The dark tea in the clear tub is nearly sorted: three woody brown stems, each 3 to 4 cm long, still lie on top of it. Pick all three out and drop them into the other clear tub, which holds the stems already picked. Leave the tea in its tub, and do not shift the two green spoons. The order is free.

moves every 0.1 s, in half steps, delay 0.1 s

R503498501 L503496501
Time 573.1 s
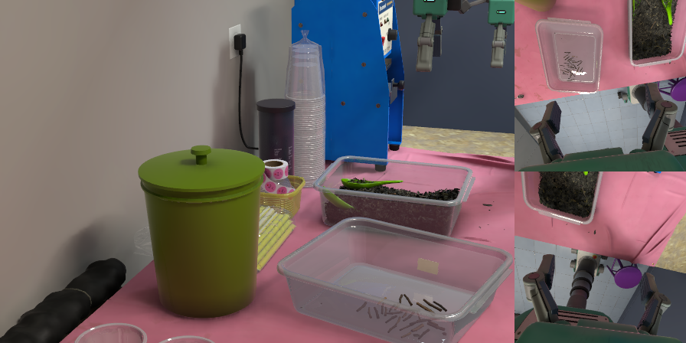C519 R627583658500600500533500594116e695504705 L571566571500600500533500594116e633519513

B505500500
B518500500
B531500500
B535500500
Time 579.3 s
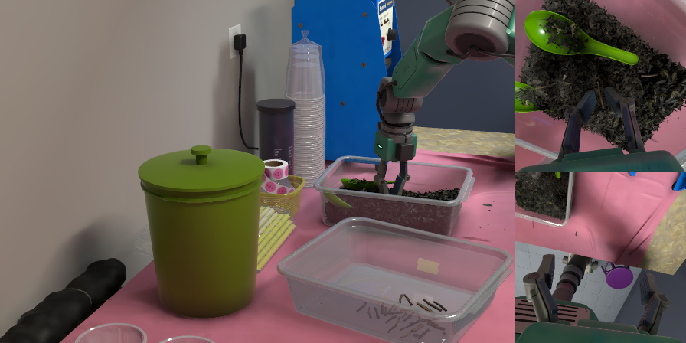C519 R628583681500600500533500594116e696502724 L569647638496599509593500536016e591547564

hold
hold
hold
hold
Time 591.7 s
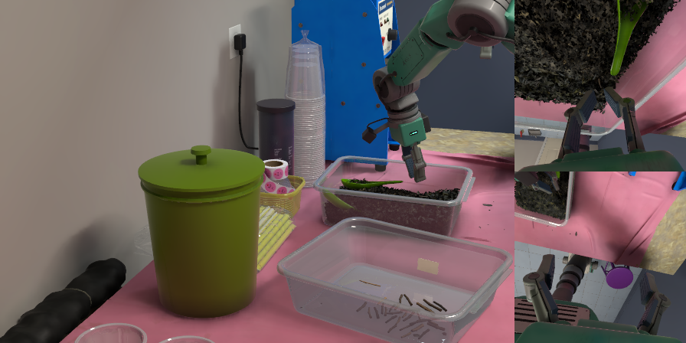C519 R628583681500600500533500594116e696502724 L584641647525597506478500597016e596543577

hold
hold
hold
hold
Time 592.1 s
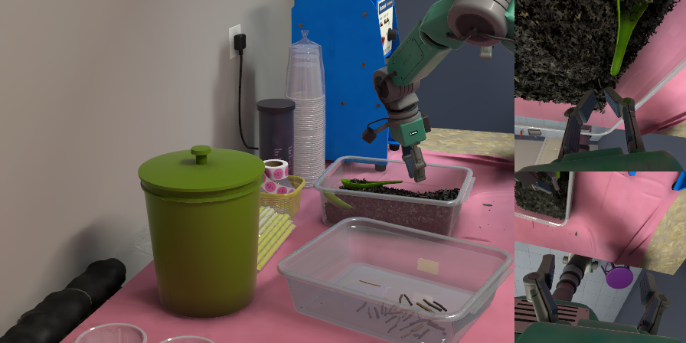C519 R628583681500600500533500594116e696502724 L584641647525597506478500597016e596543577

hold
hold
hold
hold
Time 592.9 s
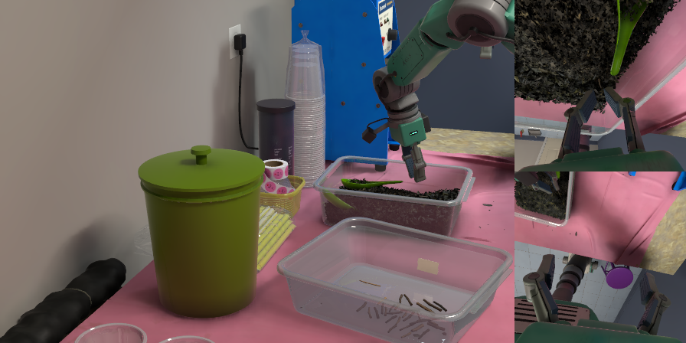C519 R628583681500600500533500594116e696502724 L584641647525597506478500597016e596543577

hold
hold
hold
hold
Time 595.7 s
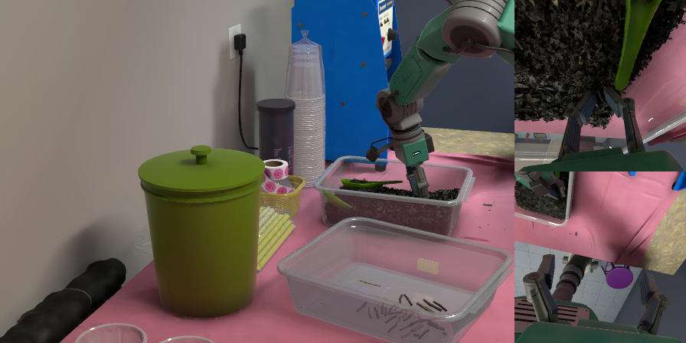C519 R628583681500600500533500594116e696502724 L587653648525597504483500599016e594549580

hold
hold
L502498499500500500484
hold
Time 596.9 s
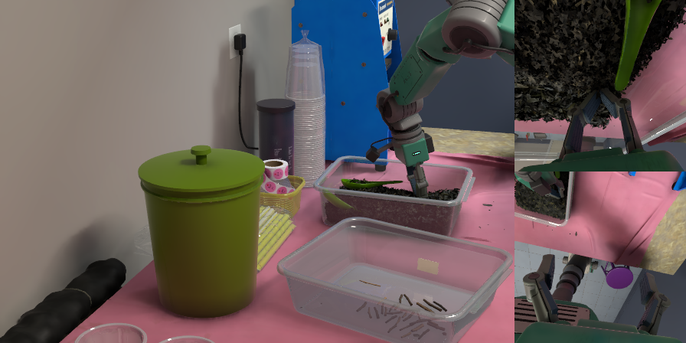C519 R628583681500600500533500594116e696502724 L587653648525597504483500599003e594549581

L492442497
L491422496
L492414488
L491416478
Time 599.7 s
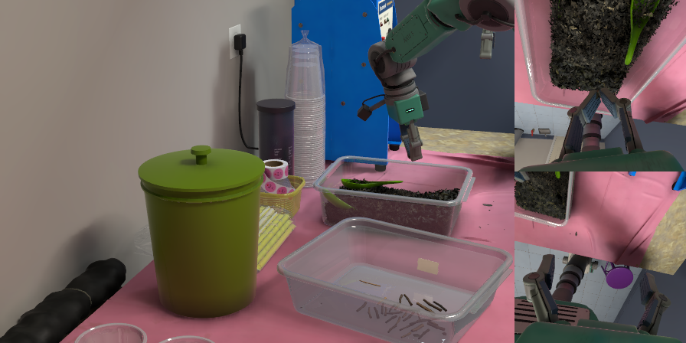C519 R628583681500600500533500594116e696502724 L580627637525597504483500599003e597535565

hold
hold
hold
hold
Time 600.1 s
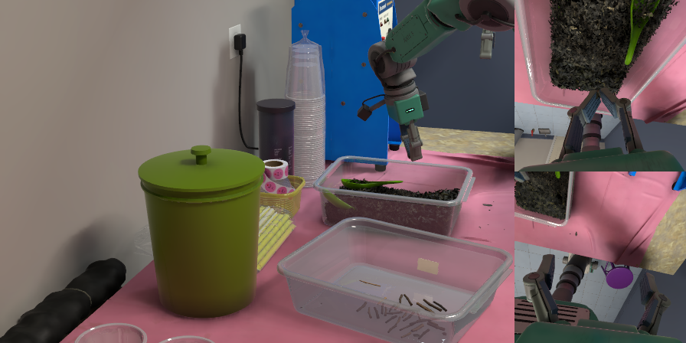C519 R628583681500600500533500594116e696502724 L580627637525597504483500599003e597535565

hold
L502498499
hold
hold
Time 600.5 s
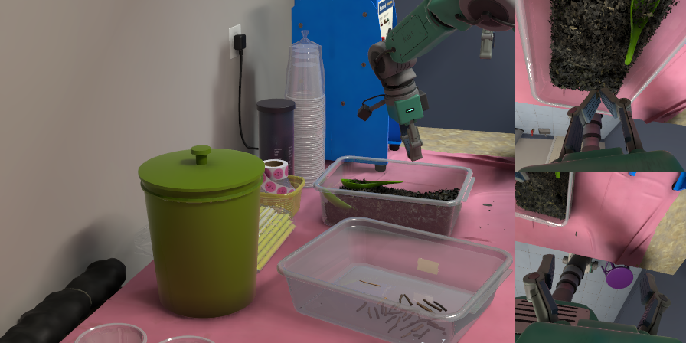C519 R628583681500600500533500594116e696502724 L580627637525597504483500599003e597535565

hold
hold
hold
hold
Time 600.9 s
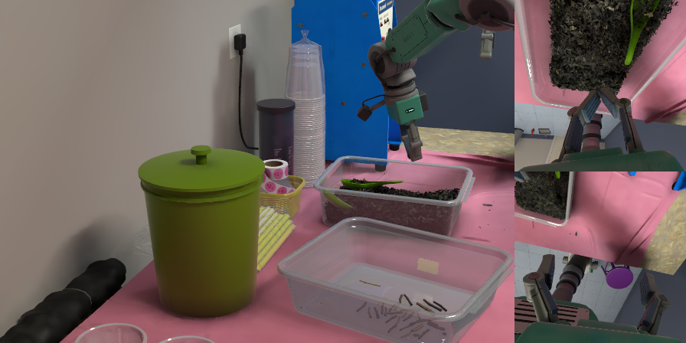C519 R628583681500600500533500594116e696502724 L580627637525597504483500599003e597535565

hold
hold
hold
hold
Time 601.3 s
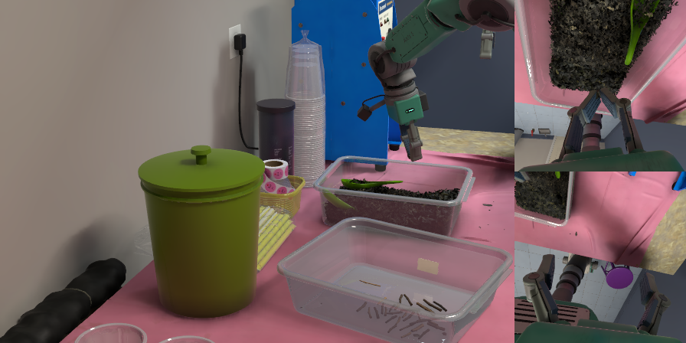C519 R628583681500600500533500594116e696502724 L580627637525597504483500599003e597535565

hold
hold
hold
hold
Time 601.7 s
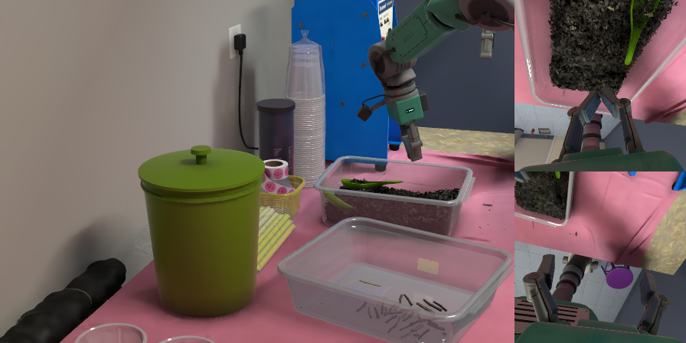C519 R628583681500600500533500594116e696502724 L580627637525597504483500599003e597535565

hold
L492496475499498503500
L481496449498498505500
L470496428501498506500
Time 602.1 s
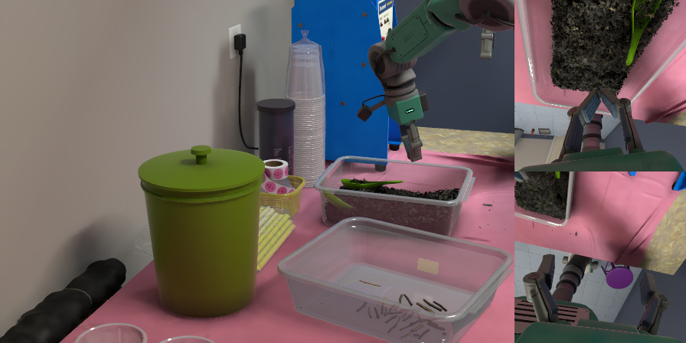C519 R628583681500600500533500594116e696502724 L580627635524597504483501598003e597535564

L465498412499498507500e499498436
L462498407496498506500e500500433
L462498407496498506500e504500437
L463498409499498507500e507498438
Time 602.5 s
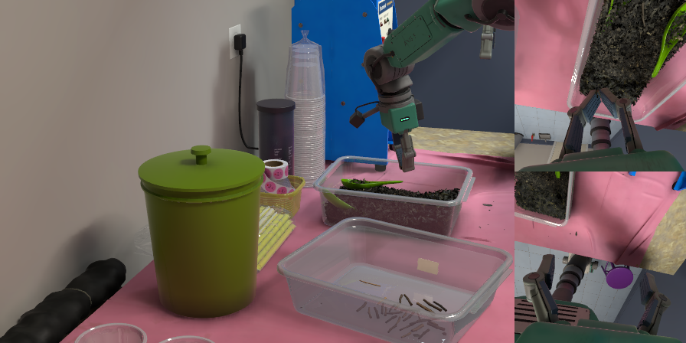C519 R628583681500600500533500594116e696502724 L572627618520598504481500598003e598533550

L465496408497498508500e509500437
L465496408496498506500
L463498409496498506500
L461498410497498508500
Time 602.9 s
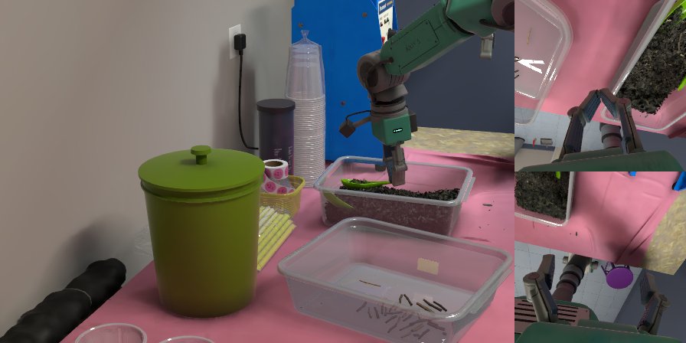C519 R628583681500600500533500594116e696502724 L564627597515599503479500598003e600532535

L464496411497498508500e512510444
L464496411497498508500e511514445
L464502411496498506500e511516452
L467518416496498506500e506522459
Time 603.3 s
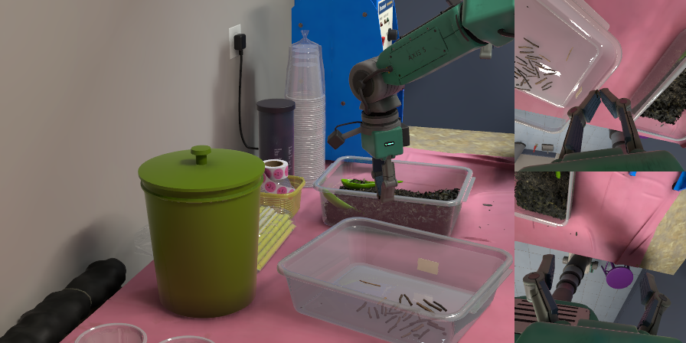C519 R628583681500600500533500594116e696502724 L555627577509600502478500598003e604534522

L471538425497498508500
L479562450497496508500
L489580474497496508500
L497574490497498508500
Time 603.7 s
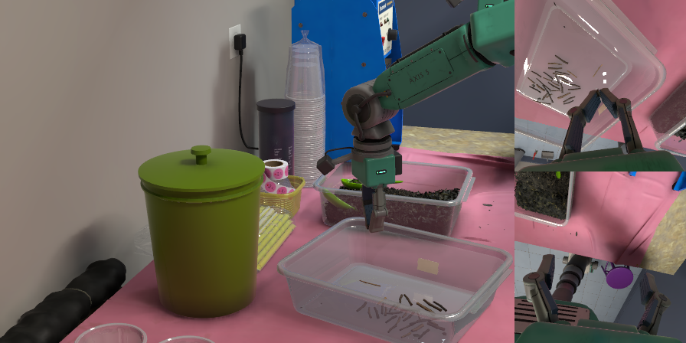C519 R628583680500600500533500594116e696502724 L548639560504600501475500597003e603541516

L502552499499498507500e483524506
L504526503
hold
hold
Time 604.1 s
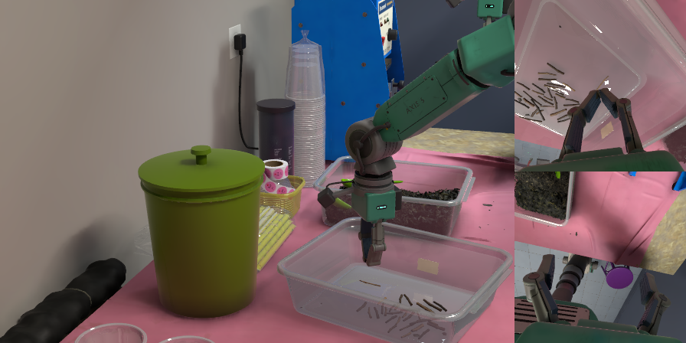C519 R628583681500600500533500594116e696502724 L547649559500600500474500597003e601544516

L503496501
hold
hold
hold
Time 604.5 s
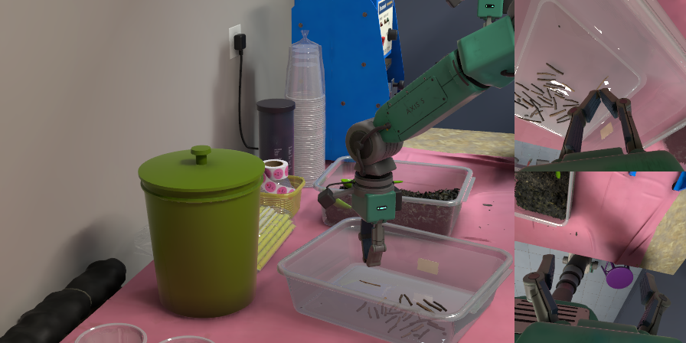C519 R628583681500600500533500594116e696502724 L547649559500600500474500597003e601544516

hold
hold
hold
hold
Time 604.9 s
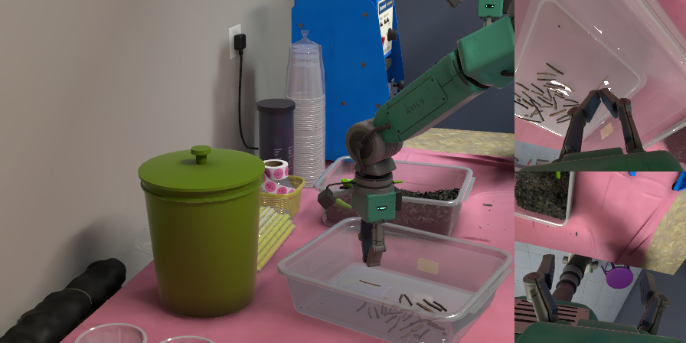C519 R628583681500600500533500594116e696502724 L547649559500600500474500597003e601544516

hold
hold
hold
hold
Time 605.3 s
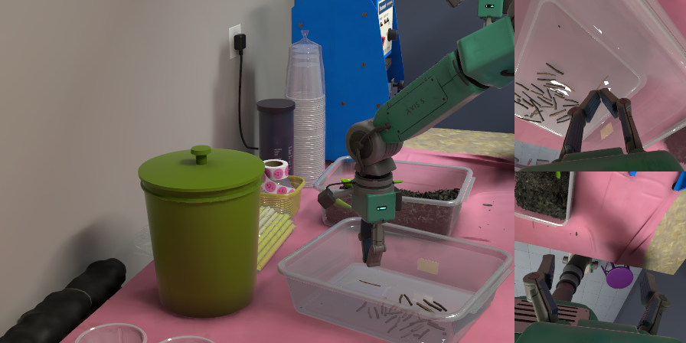C519 R628583681500600500533500594116e696502724 L547649559500600500474500597003e601544516

L503496501500500500510
hold
hold
hold
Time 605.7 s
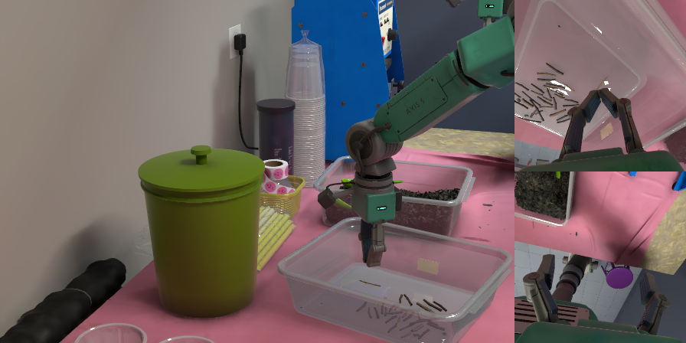C519 R628583681500600500533500594116e696502724 L547649559500600500474500597003e601544516

hold
hold
L503486501
L503462501503498496500
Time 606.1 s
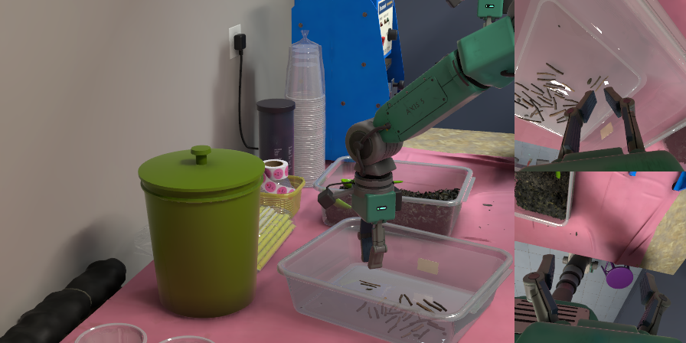C519 R628583681500600500533500594116e696502724 L547649559500600500474500597016e601544516

L503436510506496490500
L502418526505496488500
L500420549505498488500e498486519
L500444576506498490500e484496539
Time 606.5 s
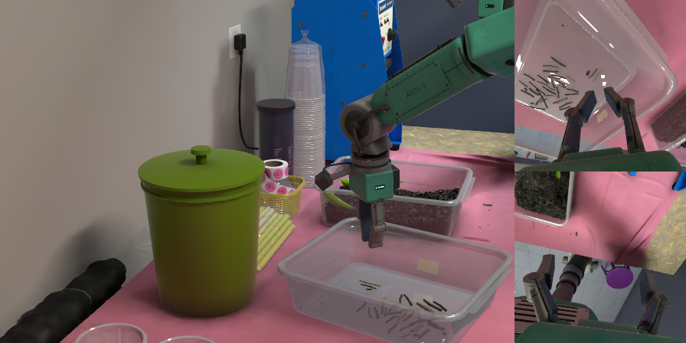C519 R628583681500600500533500594116e696502724 L547637562506600503472498596016e603540515

L500470594505496488500e472504559
L499486604505496488500e465512572
L499494604506496490500e465518573
L500498603506496490500e467522573
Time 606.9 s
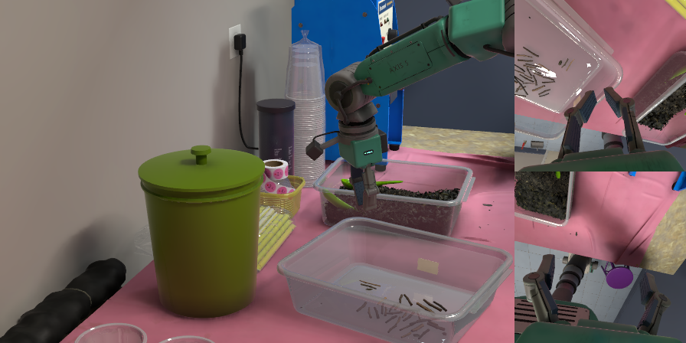C519 R628583681500600500533500594116e696502724 L547629581514599508470497595016e598540527

L500496603508496489500
L498496602508496489500
L498498602506496490500
L499498604507496492500
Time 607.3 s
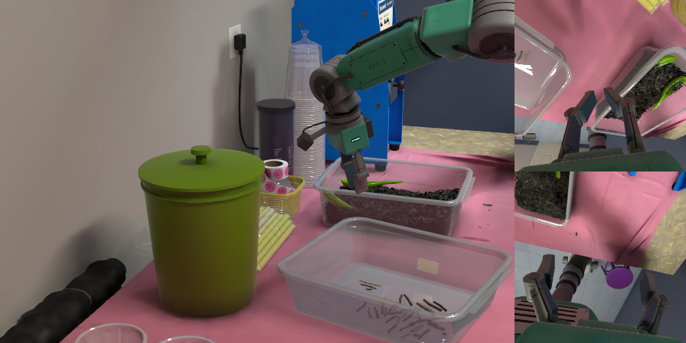C519 R628583681500600500533500594116e696502724 L546629603522597513466495594016e592544543

L500500603507496492500e480546580
L501508600506496490500
L500520589508496489500
L500528567508496489500
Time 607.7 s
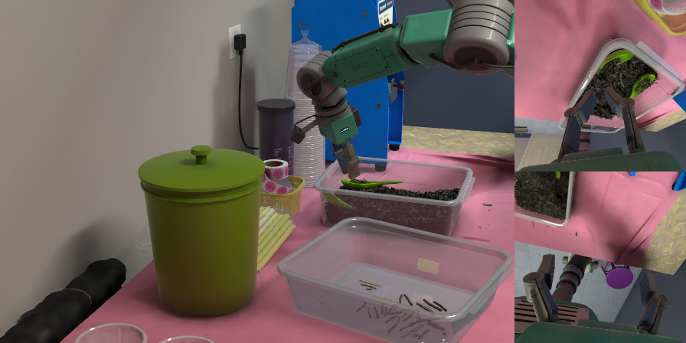C519 R628583681500600500533500594116e696502724 L545630626530594518463494593016e589553561

L502528539505498493500
L504514516504498498500
hold
hold
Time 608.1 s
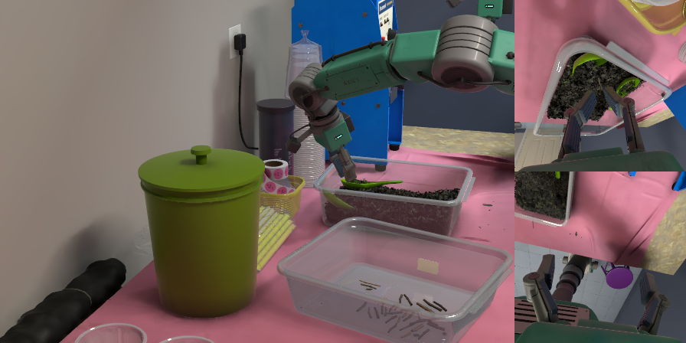C519 R628583681500600500533500594116e696502724 L545636637535591522461493592016e587561570

L501496497
hold
hold
hold
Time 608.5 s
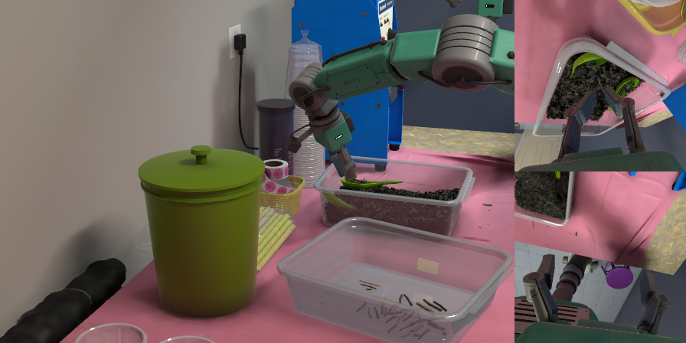C519 R628583681500600500533500594116e696502724 L545636637534591522461492592016e587561570

hold
hold
hold
hold
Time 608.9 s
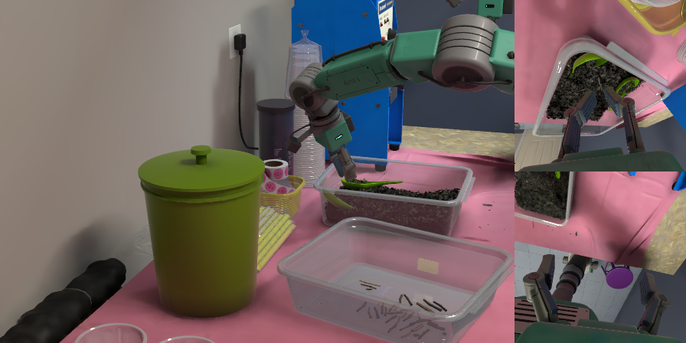C519 R628583681500600500533500594116e696502724 L545636637534591522461492592016e587561569

hold
hold
hold
hold
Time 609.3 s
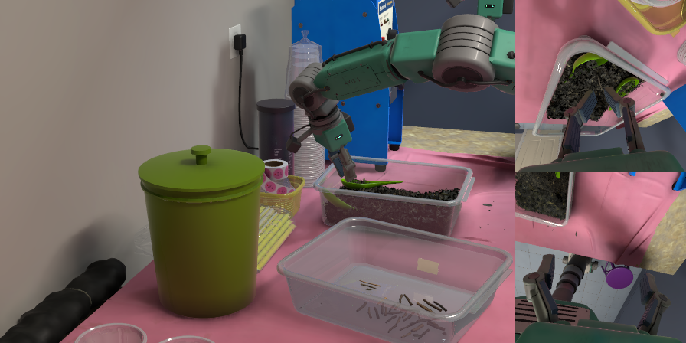C519 R628583681500600500533500594116e696502724 L545636636534591522461492592016e587561569

hold
hold
hold
hold
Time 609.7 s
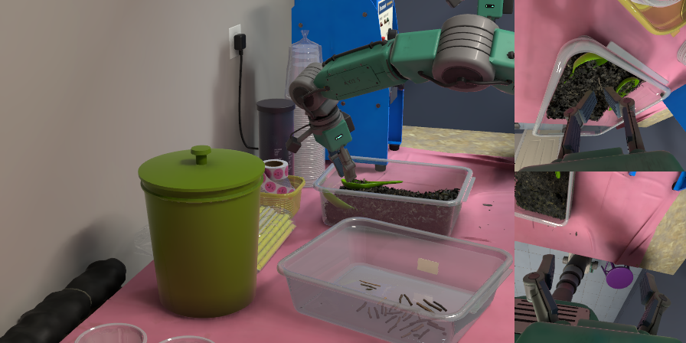C519 R628583681500600500533500594116e696502724 L545636636534591522461492592016e587561569

hold
hold
hold
hold
